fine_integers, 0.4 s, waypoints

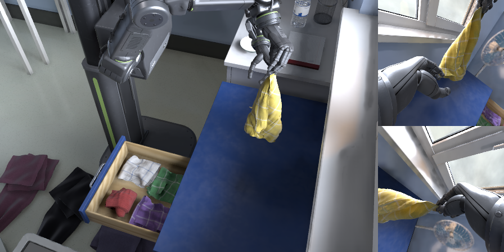R 560 -207 535, -11 -51 -85, 95 -31 7, 0, tips 11 39 104, 19 43 106, 2 39 106, -10 38 102, -24 39 92. L 501 -68 364, -28 -78 -56, -94 34 0, 29, tips 13 -18 104, 18 -60 105, 3 -61 105, -10 -60 102, -23 -62 92. Base. Camera 606 -992 1217, -23 60 -77, 95 32 -3
55973,-20674,53463,22088,15707,-5671,0,1120,3919,10387,1853,4265,10568,204,3853,10569,-1046,3819,10201,-2351,3947,9170,50127,-6791,36426,12903,-18400,6884,2938,1295,-1835,10423,1767,-6010,10484,326,-6056,10499,-1041,-6040,10240,-2323,-6250,9152,0,0,0

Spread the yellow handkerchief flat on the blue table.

56390,-20144,53345,25214,13824,-2406,9,1517,5834,9480,1596,2884,9971,387,3268,10172,-1045,3814,10201,-2352,4005,9165,50144,-6804,36418,12907,-18403,6877,2905,1306,-1876,10410,1774,-6058,10480,342,-6065,10528,-1071,-6014,10217,-2316,-6256,9149,-16,-7,-2
